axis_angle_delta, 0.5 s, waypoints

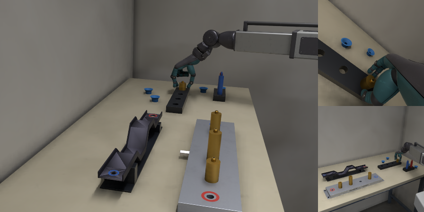R 810 125 866, 0 0 -100, 92 38 0, 41, tips 15 19 122, 24 79 123, 6 71 123, -9 31 78, -18 32 70. Base. Camera 122 1294 1214, 54 -78 -32, -81 -58 4

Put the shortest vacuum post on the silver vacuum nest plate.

position: 0.0 0.0 -0.3; rotation: 0.96 0.16 -0.23 0.3; gripper: 2.6; thumb: -0.1 0.7 0.0; index: 0.0 -0.8 0.0; middle: 0.0 -1.0 0.0; ring: 0.0 0.0 -0.1; little: 0.0 0.1 0.0
